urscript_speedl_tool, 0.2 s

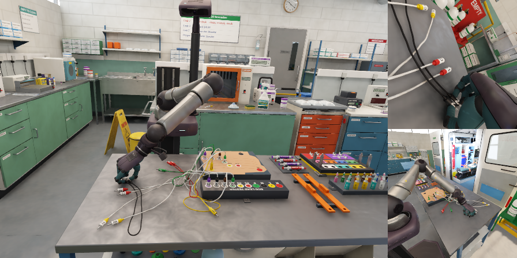R -253 509 848, -22 96 17, -71 -4 -70, 8, tips 17 30 106, 18 62 108, 6 44 67, -10 40 60, -21 39 54. Base. Camera 506, 1 30 95, 100 -5 0

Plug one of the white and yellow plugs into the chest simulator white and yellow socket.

speedl(in_tool([0.000, 0.000, 0.000, 0.00, 0.00, 0.00]), a=5)
rq_move(255)
set_thumb([0.000, 0.000, 0.000])
set_index([0.000, 0.000, 0.000])
set_middle([0.000, 0.000, -0.009])
set_ring([0.001, 0.000, -0.007])
set_little([0.000, 0.000, -0.005])
set_base([0.000, 0.000, 0.00])
